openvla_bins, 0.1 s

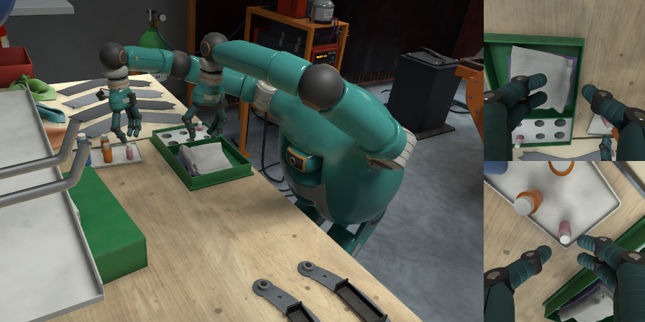R -339 -77 1202, 4 88 47, 33 -46 83, 29, tips 0 -23 145, 12 22 147, -12 22 146. L -107 -78 1101, -18 85 50, -85 13 -52, 39, tips 0 29 145, 12 -28 146, -12 -28 146. Base. Camera 654, 7 -86 -51

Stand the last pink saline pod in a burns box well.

128 129 128 128 128 128 59 128 128 128 128 128 128 128 128 128 128 128 128 128 128 128 80 128 128 128 128 128 128 128 128 128 128 128 128
